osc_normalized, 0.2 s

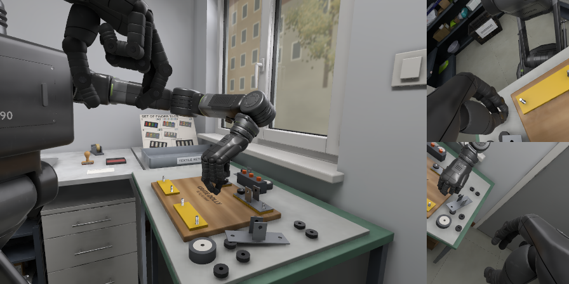R 421 -161 344, 0 0 -100, 82 58 0, 37, tips 15 21 124, 24 72 125, 6 73 125, -10 40 66, -22 39 59. L 482 131 136, -1 0 -100, 77 63 -1, 0, tips 15 -44 124, 24 -53 125, 6 -51 125, -10 -41 60, -21 -40 55. Base. Camera 581 -395 335, -20 97 -15, 98 20 2

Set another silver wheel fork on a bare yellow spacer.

[0.008, -0.011, -0.004, 0.003, 0.004, 0.000, 0.24, 0.000, 0.000, 0.000, 0.000, 0.000, 0.000, 0.000, 0.000, 0.000, 0.000, 0.000, 0.000, 0.000, 0.000, 0.000, 0.008, -0.009, -0.002, 0.003, 0.004, 0.000, 1.00, 0.000, 0.000, 0.000, 0.000, 0.000, 0.000, 0.000, 0.000, 0.000, 0.000, 0.000, 0.000, 0.000, 0.000, 0.000, 0.110, -0.057, -0.006]
